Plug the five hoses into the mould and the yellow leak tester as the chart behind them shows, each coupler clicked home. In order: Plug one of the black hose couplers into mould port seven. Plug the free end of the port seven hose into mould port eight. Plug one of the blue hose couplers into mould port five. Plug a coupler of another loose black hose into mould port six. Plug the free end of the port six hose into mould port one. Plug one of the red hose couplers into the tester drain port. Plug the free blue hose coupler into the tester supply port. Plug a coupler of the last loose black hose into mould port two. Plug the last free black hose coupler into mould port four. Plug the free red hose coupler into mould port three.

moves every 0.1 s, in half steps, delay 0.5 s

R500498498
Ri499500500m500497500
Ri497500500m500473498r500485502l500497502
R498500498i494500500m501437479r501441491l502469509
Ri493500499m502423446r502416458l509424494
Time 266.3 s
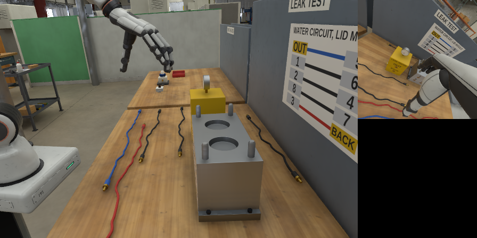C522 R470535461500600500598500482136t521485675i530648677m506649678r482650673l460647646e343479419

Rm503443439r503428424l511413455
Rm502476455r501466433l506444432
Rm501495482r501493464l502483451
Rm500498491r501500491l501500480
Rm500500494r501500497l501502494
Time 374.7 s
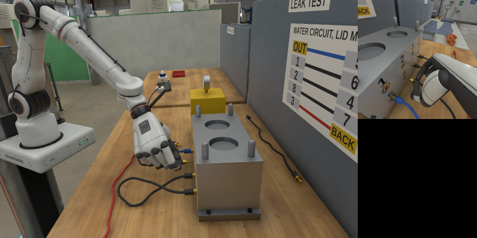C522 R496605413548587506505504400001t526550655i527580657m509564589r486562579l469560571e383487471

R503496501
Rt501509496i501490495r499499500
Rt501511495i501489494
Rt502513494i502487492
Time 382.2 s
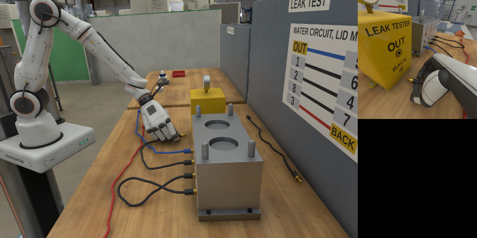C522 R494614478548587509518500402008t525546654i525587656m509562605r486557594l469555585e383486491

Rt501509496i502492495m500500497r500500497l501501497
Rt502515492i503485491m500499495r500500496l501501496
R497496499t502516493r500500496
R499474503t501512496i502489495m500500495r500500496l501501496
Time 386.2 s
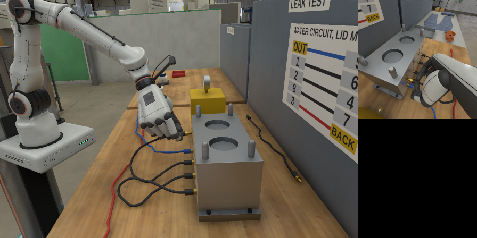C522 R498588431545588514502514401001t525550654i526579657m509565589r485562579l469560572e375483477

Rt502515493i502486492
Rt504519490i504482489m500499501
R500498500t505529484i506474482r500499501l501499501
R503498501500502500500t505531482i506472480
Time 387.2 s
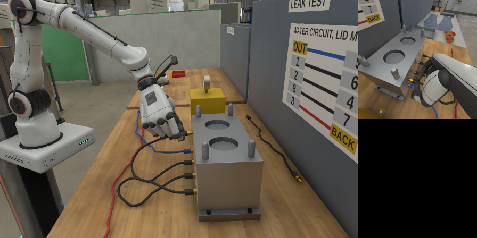C522 R499588431545588513501514401000t525551654i526579657m509564589r485561580l469559573e375483477

R521498501
hold
hold
R502500499499492498500
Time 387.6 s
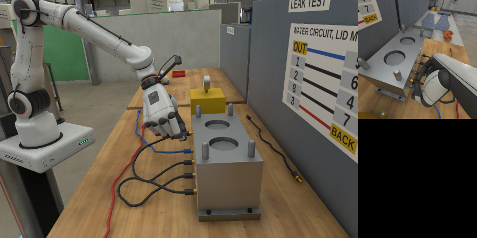C522 R502588431545588511496514401000t523551654i526580657m509564589r485562580l468560572e379484477

R490500498499486498500
R490500498500490500500
hold
R494498501
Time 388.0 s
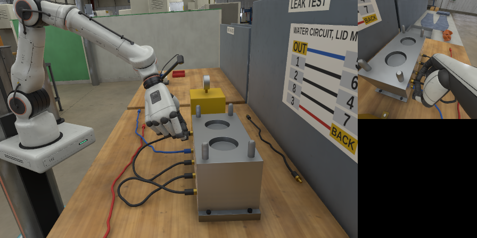C522 R503588431545588511495514401000t521551654i526580657m509564589r485562580l468560572e380485477

hold
Rt504524487i505476485
Rt501508496i502491496
R496498500t500499500i500501500
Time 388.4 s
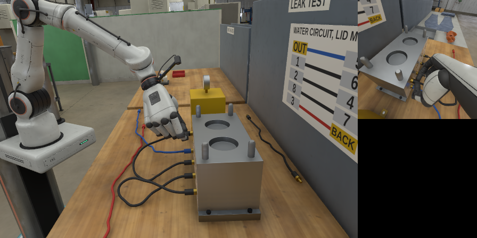C522 R502588431545588513502514401000t523551655i526580657m509564589r485562580l468560572e377484477

R497500499t500498500
R497500499t500498500i499502500
Rt500498500i500502500
R496494500t500495500i499507500m500499502r500499502l500499502
R488476503t500489500i498512499m500499508r500500505l500500504
R478452506t501491500i499509499m500499508r500499506l501498505
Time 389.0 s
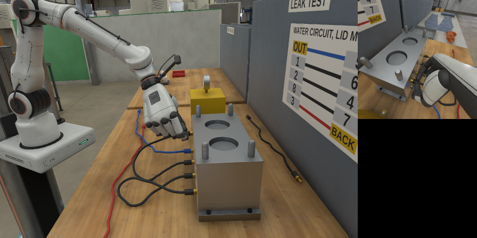C522 R502588431545588513502514401002t523549655i526581658m509564589r485562580l468560572e377484477

R460426510502496499500t501497500m500500509r500497509l502497508
R443412516503488501500m499500508r500497507l501498505
R434418529502474504500i500499500m499499507r500499503l500500504
R438440547503460505500r500500503l501500502
R447464556503450505500m500500502l501500502
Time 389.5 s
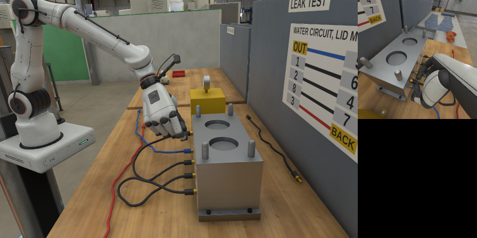C522 R500585431545588513502514401013t523542655i524590657m509562594r486561583l468559575e373482478

R454478562503448505500
R457488564502448504500r500499502l500499501
R460496565502448504500
R463500566501448502500l501499501
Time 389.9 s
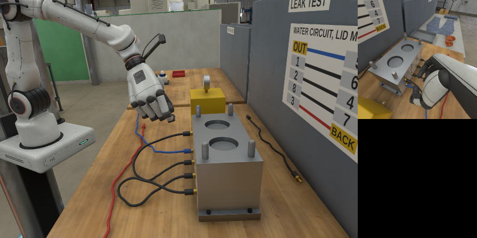C522 R488568437542588520515515402015t524541655i525592657m509562604r486558590l469557582e354478482

R464504570502446499500
R464506570502448499500
R466510569501448497500
R467514571503446496500
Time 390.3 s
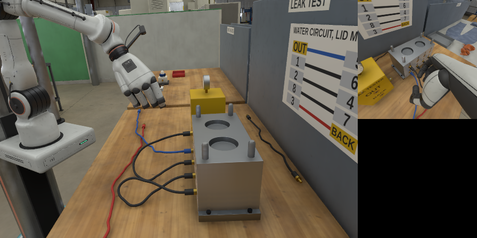C522 R478564451529590534550516415014t524541655i524592657m509562605r486558593l469556584e342478485

R465518572504444494500
R464522574506444493500
R464528574506446490500
R466540573508446489500
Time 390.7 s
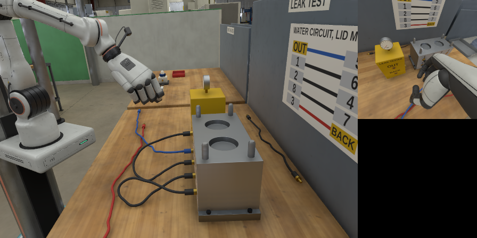C522 R470565467514590541579515440014t524541655i524592657m509562605r486557594l470555584e336478488

R467554571508446489500
R472576566507452488500
R475598560508460489500
R483610543508476494500
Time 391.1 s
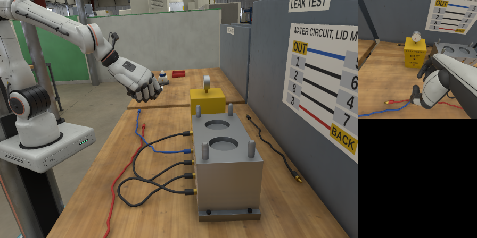C522 R461570483500589545597511478014t524541655i524592657m509562605r486557594l470555584e335478488

R493608523505490497500
R494590511
R496560506
R496528502499502498500
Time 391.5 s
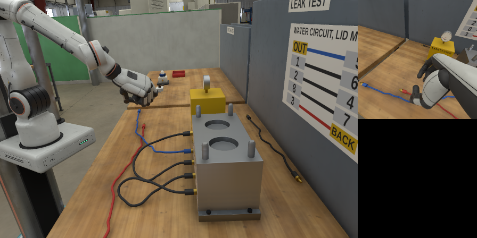C522 R455583499490588546599503516014t524541655i524592657m509562605r486557594l470555584e345478485

hold
hold
hold
hold
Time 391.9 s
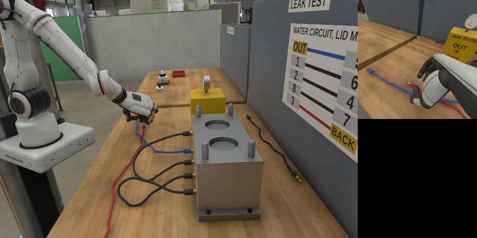C522 R453604504488587548597501524014t524541655i524592657m509562605r486557594l470555584e360479480

R500500500
R500502500
hold
hold
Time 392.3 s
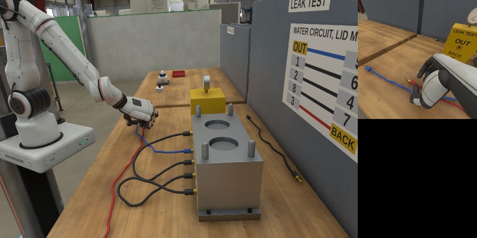C522 R453606504489587547597500524014t524541655i524592657m509562605r486557594l470555584e360479480

hold
R511508510
R521520521
R517524523
R506520517
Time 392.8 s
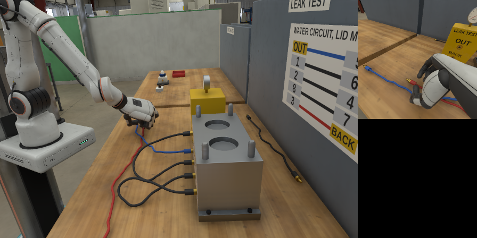C522 R453607504489587547597500524014t524541655i524592657m509562605r486557594l470555584e360479480

R505512511
R510506506
R514502502
R514502502
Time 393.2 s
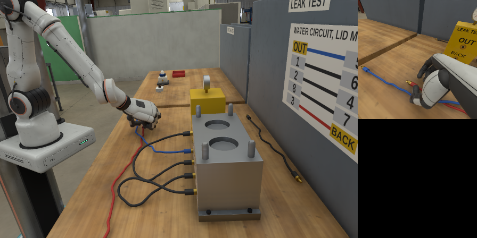C522 R457610508488587547597500524014t524541655i524592657m509562605r486557594l470555584e366480480

R509504500
R502508499
R497508499
R497506499
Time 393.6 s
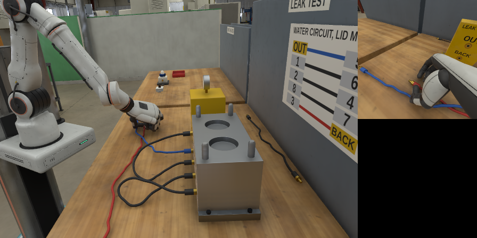C522 R459612510488587547597500524014t524541655i524592657m509562605r486557594l470555584e369481480

hold
R497502499
hold
hold
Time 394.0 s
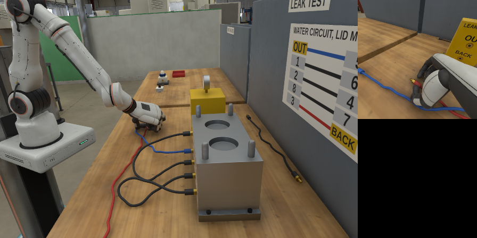C522 R460614510489587547597500524014t524541655i525592657m509562605r486557594l470555584e371482479

Rt500505500i500495500
hold
hold
Ri501495500
Rt499502500
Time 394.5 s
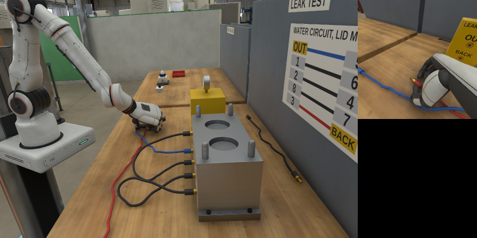C522 R461614510489587547597500523014t524541655i525592656m509562605r486557594l470555584e372482479

Ri500495500
Rt499503500i500495500
Rt500504498i501496498
Rt502515493i503485492m500500496r500500496l500501497
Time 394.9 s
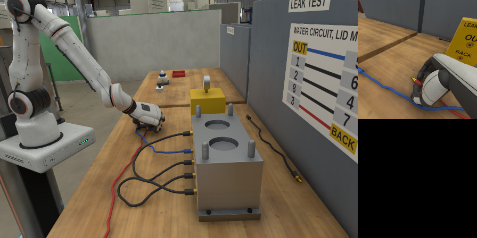C522 R461614510489587547597500523008t525545655i525588656m509562605r486557594l470555584e372482479

Rt503526486i505476484l501500496
Rt503526486i505476484m500500495r500500496l501501496
Rt503523490i504478488m500500495r500500496l501501496
Rt503518493i503482491r500500496
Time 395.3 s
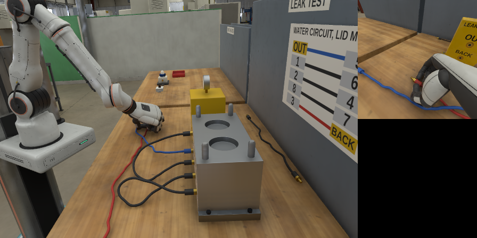C522 R460614510489587547597500523004t525547655i525583657m509562605r486557594l470555584e372482479

Rt503514495i502486493m500500496r500501496l500501497
Ri502485492m500500496r500501496l500501497
Rt504517492i502482489m500500496r500501496l500501497
Rt505521490i505480488m500500496r500501496l500501497
